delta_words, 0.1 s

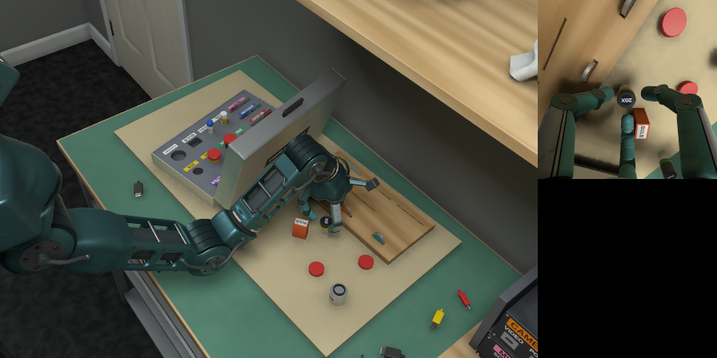R 144 978 763, 7 100 -6, -69 0 -72, 43, tips 0 -30 152, 26 15 152, -26 15 153. Base. Camera 1900, 1 75 67, 100 -1 0

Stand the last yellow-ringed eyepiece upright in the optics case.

R down 9t500500500i500500500m500500500 B500500500
